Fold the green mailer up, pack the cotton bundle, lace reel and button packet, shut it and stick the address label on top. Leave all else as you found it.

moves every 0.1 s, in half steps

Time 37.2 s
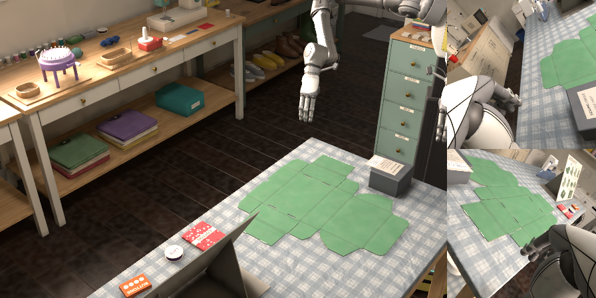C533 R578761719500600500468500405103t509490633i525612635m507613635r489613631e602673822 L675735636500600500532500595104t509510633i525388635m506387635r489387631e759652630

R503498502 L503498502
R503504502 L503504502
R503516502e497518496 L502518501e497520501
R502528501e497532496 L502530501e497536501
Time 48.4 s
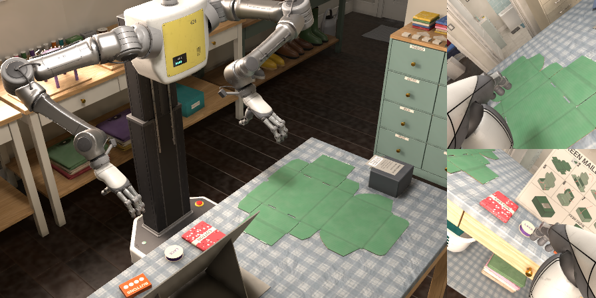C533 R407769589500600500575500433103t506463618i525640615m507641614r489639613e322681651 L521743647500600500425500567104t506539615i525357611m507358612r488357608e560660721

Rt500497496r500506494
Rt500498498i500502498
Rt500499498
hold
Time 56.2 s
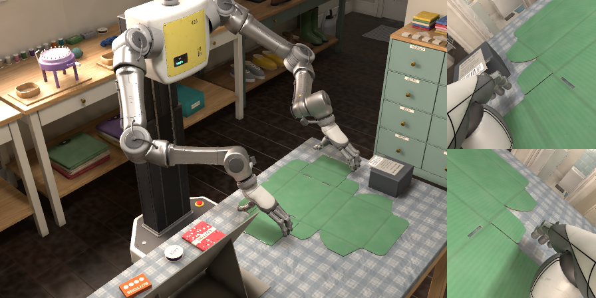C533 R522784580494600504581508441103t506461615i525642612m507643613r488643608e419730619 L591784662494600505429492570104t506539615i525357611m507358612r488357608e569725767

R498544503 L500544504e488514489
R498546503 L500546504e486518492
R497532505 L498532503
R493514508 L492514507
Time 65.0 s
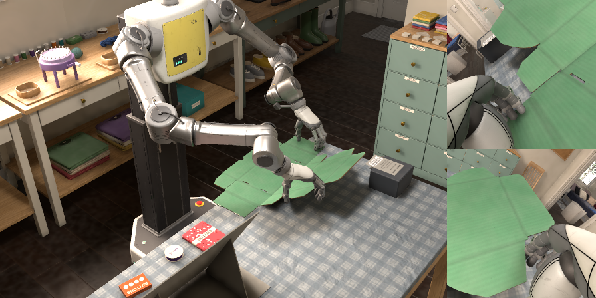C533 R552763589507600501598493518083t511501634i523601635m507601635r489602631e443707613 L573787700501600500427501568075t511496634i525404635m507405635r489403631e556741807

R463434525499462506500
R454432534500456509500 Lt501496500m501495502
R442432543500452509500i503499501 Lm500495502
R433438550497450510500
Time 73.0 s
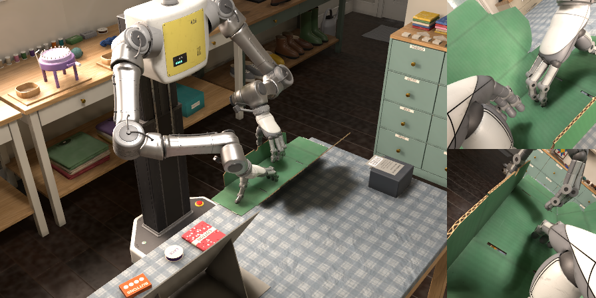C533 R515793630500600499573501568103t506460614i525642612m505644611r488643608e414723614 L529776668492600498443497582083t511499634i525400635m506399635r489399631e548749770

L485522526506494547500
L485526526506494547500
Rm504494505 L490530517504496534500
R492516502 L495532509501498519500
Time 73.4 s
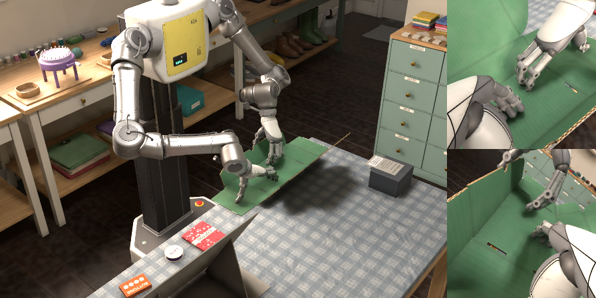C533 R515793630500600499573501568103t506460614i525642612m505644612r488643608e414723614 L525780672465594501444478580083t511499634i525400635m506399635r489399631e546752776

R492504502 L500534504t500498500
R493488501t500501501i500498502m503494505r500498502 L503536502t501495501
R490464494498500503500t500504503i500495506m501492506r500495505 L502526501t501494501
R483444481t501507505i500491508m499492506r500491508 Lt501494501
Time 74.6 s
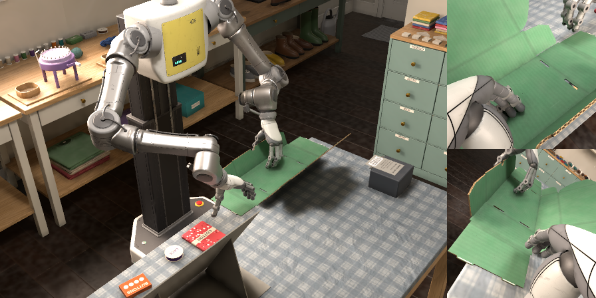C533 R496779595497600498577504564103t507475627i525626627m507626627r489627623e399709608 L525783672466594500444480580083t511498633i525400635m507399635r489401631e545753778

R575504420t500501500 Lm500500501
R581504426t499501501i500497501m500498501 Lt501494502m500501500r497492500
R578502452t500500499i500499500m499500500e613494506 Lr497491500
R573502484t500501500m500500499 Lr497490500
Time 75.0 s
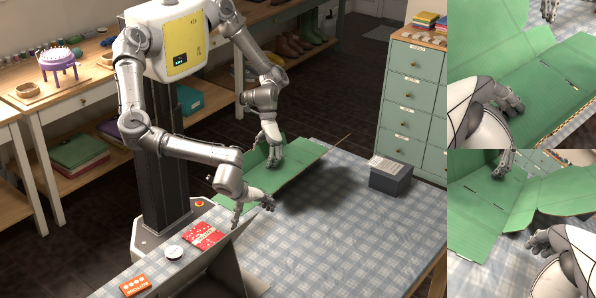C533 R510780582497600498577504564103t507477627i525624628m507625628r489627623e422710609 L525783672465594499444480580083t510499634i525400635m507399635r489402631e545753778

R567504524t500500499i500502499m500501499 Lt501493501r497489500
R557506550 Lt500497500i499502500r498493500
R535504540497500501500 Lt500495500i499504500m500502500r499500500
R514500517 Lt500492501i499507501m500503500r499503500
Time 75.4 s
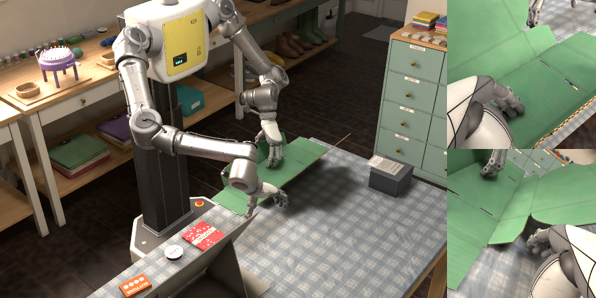C533 R521781589496600497577505564103t507477626i525626627m506626627r489627623e431711611 L525783672465594499444480580081t511498634i524403635m507400635r490402631e545753778

R503498504 Lt500493501i500505501r499503500
Lt500496500i500501500m500501500
Lt499499500i500498500r499502501
R498498503 Lt499501500i500497500m500499501
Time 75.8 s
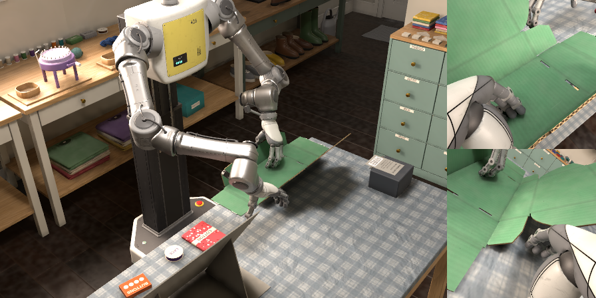C533 R521781589496600497577505564103t507477626i525626627m506626627r489627623e431711611 L526783672465594499444480580078t511498634i524405636m507401635r490404630e545753778

R480502523500502500500 Lt499501500i500497500
R453504551500506500500 Lt500501500
R437506570500506500500
R440504579e416504494
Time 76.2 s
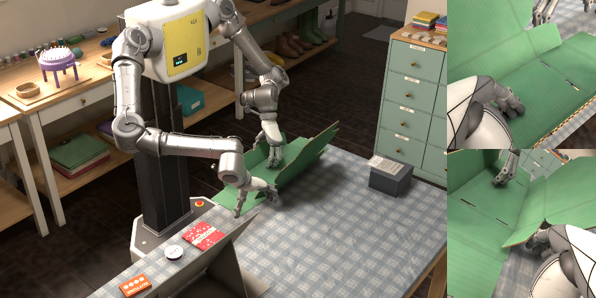C533 R511782599496600497579505561103t507477626i524626627m506626627r489627623e417712609 L526783672466594499444480580082t510501634i524402636m507402635r490404631e545753778

R457504581500496500500i502500500e444502498 Lt500499500m500498500
R474504579500490500500e469504501
R500506573502482501500 Lt500499500
R525508567502474501500i502500500 Li500499500
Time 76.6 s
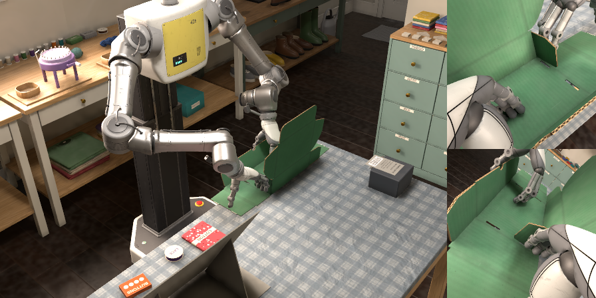C533 R507783613496600496575505566103t507477626i525625627m506625627r489627623e408713609 L526783672466594499444480580083t510501634i524402636m507401635r490404631e545753778

R543506554502478501500
R549504539500488500500i499500500
R553504528i499500500
R552504522500498500500r500503499
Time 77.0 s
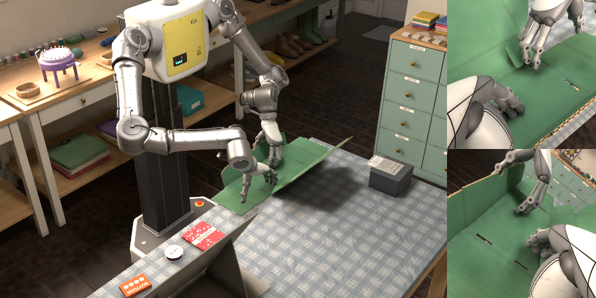C533 R518785623497600496567505574103t507477626i525626627m506626627r489625623e419716611 L526784672466594499444480580084t510501633i525402636m507401635r490404630e544753778

R537502516
Rr499502499
Lt500499501
hold
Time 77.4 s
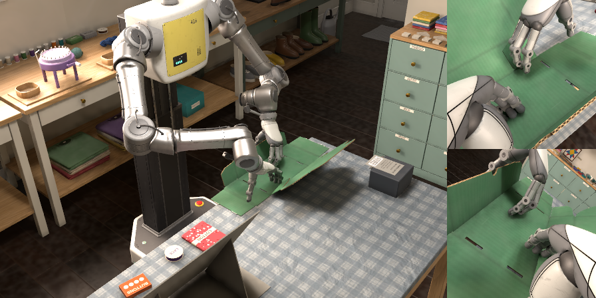C533 R521785624497600496567505574103t507477626i525626627m506626627r489628622e423717612 L526784672466594499444480580085t510502634i525402636m507401635r490404630e544753778

R464488496r499500500
R415474489 Lt500494501i500502500m500499501
R384458485r500499501 Lt501488501i500505500m499501501
R385442488 Lt501481501i500508500m499503500
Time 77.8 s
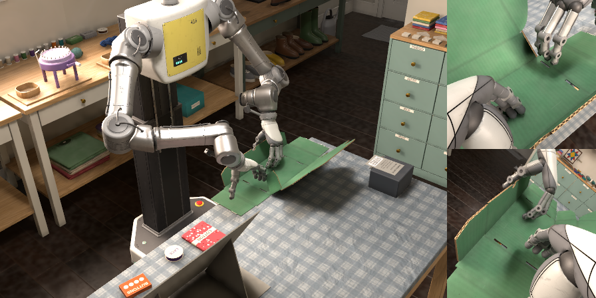C533 R504778622497600496567505574103t507477626i525625627m506626627r488627623e408713609 L526783672466594499444480580079t511498634i524405636m507401635r490403631e545753778

R396428492e401436484 Lt500482501i500507500
R407422498e410428488 Lt500489500i500505500m500505500
R409440522 Lt499496500i500501500r499506501
R409466552 Lt499502500i500499500r499507501
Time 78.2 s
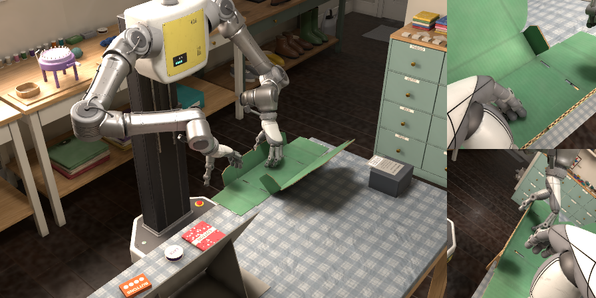C533 R483765624497600496567505574103t507477626i525625627m506626627r488627623e387699607 L526784672465594499444480580065t512489635i524411636m506406635r490404630e545753778

R408490570 Lt499503500i500497500m500499501
R409500577 Lt499503499m500499500
R430526564 Lt499502500i500497500m500499500
R459558541
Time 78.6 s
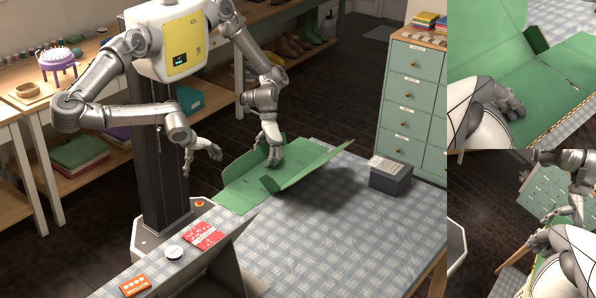C533 R467768637497600496567505574103t507477626i525625627m506626627r488627623e371694611 L526784672466594499444480580072t511495634i525407636m507405635r490404630e545753778

R491576516 Lt500501500m500499500
R515578494
R539556476
R560524458 Li500499500
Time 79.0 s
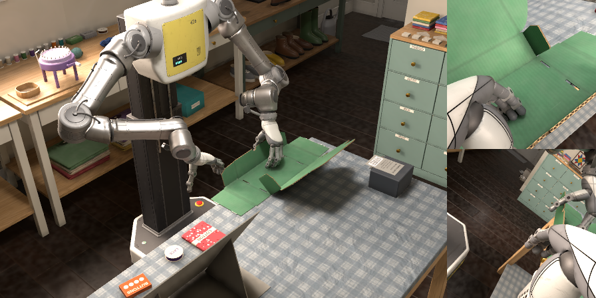C533 R471782634497600497567505574103t507477626i525625627m506626627r489627623e374704613 L526784672466594499444480580074t511497634i525407636m507406635r490405630e545753778

R576504455 Lt500499500
R583498459
R584496481
R584496506r499500500
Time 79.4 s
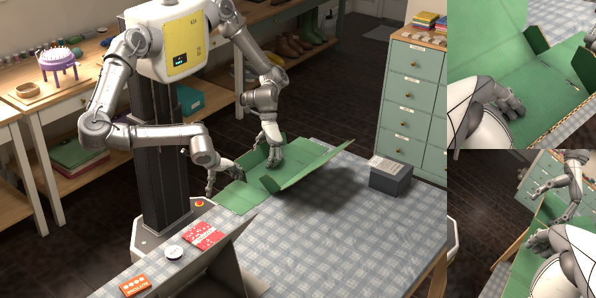C533 R489783628496600497567505574103t507477626i525625627m507625627r489627623e389710610 L526784671466594499444480580075t511497634i525406636m507406635r490406630e545753778

R570498530
R551498547
R532498557
R519498561
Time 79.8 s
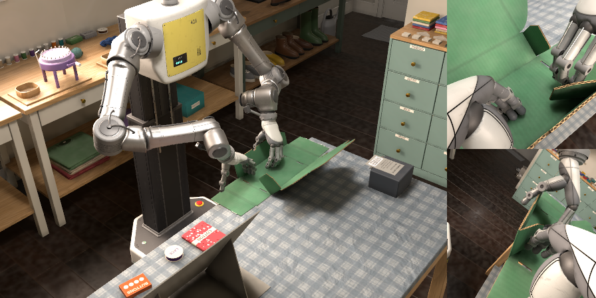C533 R499782637496600496567505574103t507477626i524623628m507626627r488627623e400716611 L526784672466594499444480580075t511497634i525406636m507406635r490406630e545753778

R509498546i501503499 Lm500498500
Ri501503499
hold
Lt500499500
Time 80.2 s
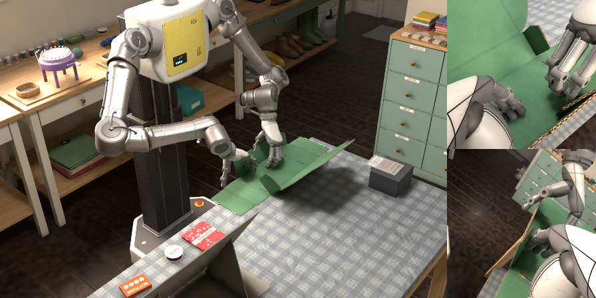C533 R499782641497600496567505574103t507477626i524625627m507626627r488627623e401717611 L526784672466594499444480580075t511497634i525406636m507405635r490406630e545753778

R485500469500500500500i502502499
R464500420500502500500
R447496402502516497500e440460492 L496516507
R441494414508532491500t500501500i500498501r500498501e419464501
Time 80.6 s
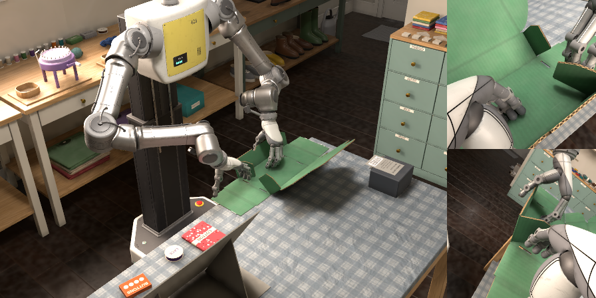C533 R491782626498600498573502568103t507477626i526627626m507626627r488626623e393712610 L526784672466594499444480580076t511497634i525406636m507405635r490406630e545753778

R445488435514544487500t501504502i499494504m500496503r500495503
R458482451520552484500t501505502i499493504m500493505r500494504
R478478462528552479500i499493504m500495503r500495503
R494476467535550474500i500494504m500495503r500495503
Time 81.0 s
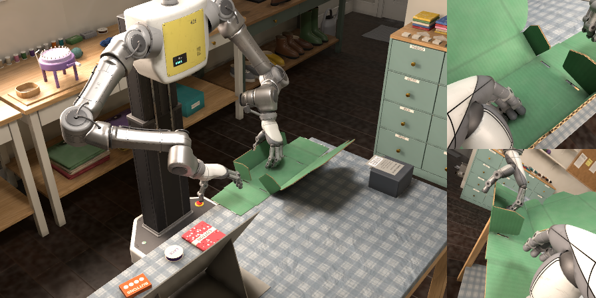C533 R485778616514598514592482536103t508482628i525619631m507620631r489620627e375708613 L526784672466594499444480580076t511497634i525406636m507405635r490405630e545753778

R502478469541550472500t500502501i500495503m500496503r500496502
R502482471541550472500t500503502r500497502
R501486473542548471500t500504502
R499488474542548471500t500504501i500497501m500498500
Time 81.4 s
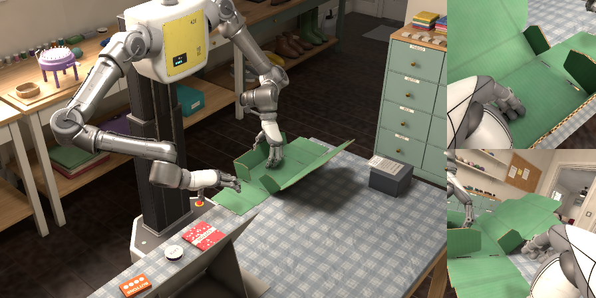C533 R486774610538587531592460498103t508484630i525615633m506617634r489617630e366713620 L526784672466594499444480580076t511497634i525406636m507405635r490405630e545753778

R496492475543548469500t500499500i500501500m500499500
R493496475543548469500t500500501i500501500
R488502477543548472500t500506502i500497501m500498501
R486504481543550472500t500502501i500500499m500501500
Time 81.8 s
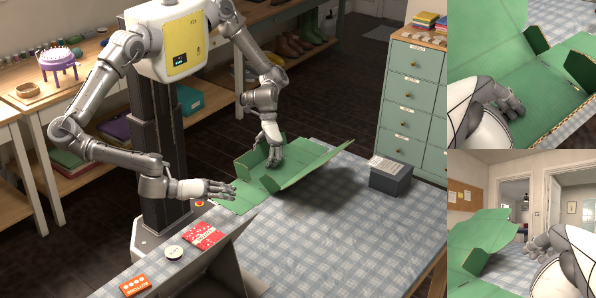C533 R485772603570562536570450448103t509489632i525614634m506615634r489616630e358727632 L526784672466594499444480580076t511497634i525406636m507405635r490406630e545753778

R484508484543550469500i500501499m500501500
R480512486543548469500
R483524490537542475500i500501500
R489540496530534480500
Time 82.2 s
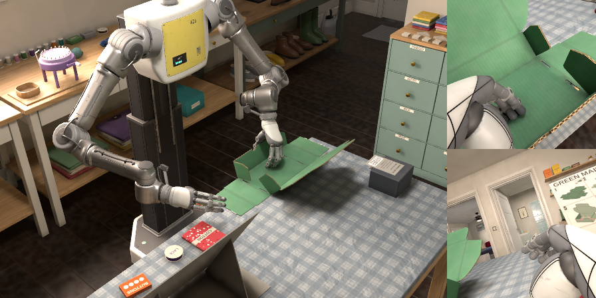C533 R481775599590537523538459417103t508487631i525616633m506616634r489616630e355742651 L526784672466594499444480580076t511497634i525406636m507404635r490405630e545753778

R496552503517522486500
R504560509506510494500e538558558
R513546514
R515524518500500500500
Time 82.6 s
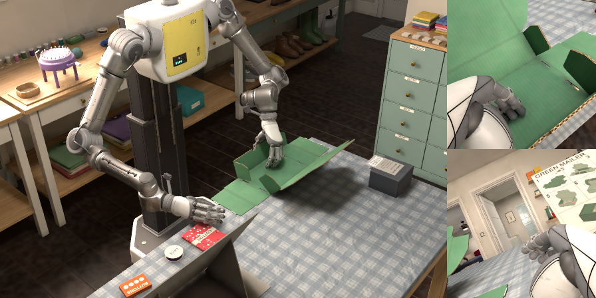C533 R482786601593532519531462413103t508486631i525616633m506616634r489616630e362755663 L526784672466594499444480580076t511497634i525406636m507405635r490406630e545753778

R513506514
hold
hold
hold
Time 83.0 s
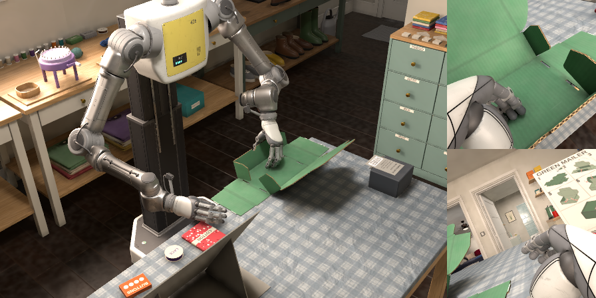C533 R483786602593532519531462413103t508486631i525616633m506616634r489616630e363755664 L526784672466594499444480580076t511497634i525406636m507405635r490406630e545753778

R514498519
R527496534
R526490524504498500500
R515482506510496503500
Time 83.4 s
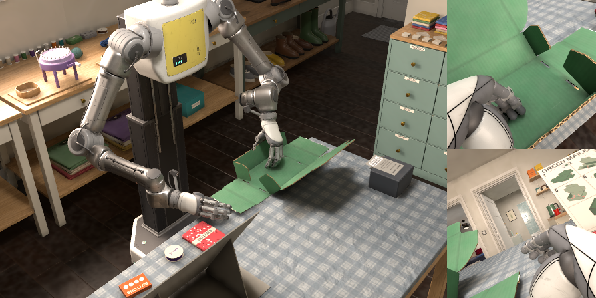C533 R488785606593532520532464412103t508486631i525616633m506616634r489616630e363755663 L526784672466594499444480580076t511497634i525406636m507404635r490405630e545753778

R510478499512494507500
R510478499513492510500
R525474500522484514500
R541470500535476520500
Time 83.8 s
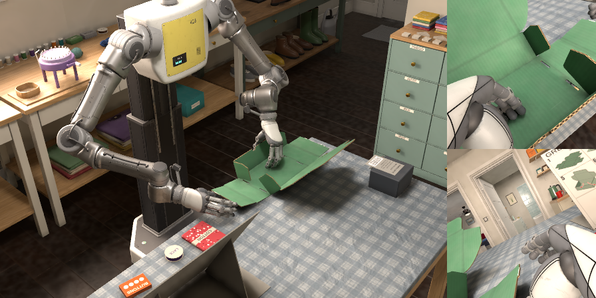C533 R492780607587535533542480411103t508486631i525616633m506616634r489616630e361740643 L526784672466594499444480580076t511497634i525406636m507404635r490405630e545753778

R549468498538474526500t500501500
R550470493536476530500
R555474492535476527500
R565478495538476522500e606412426
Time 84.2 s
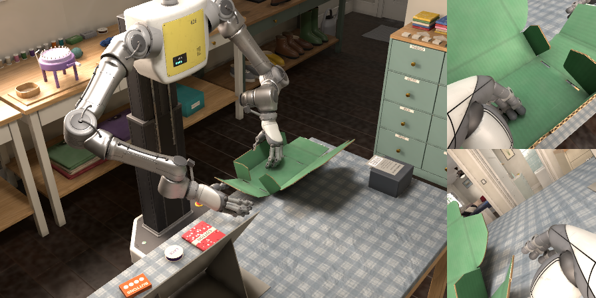C533 R501776606575537555556509418103t508486631i525616633m506616634r489616630e377710614 L526784672466594499444480580076t511498633i525406636m507405635r490406630e545753778

R575480496540476518500e608448451
R580482501539478520500e605476468
R573488509540480518500e591502485
R562498521540484518500t500502501e580522497
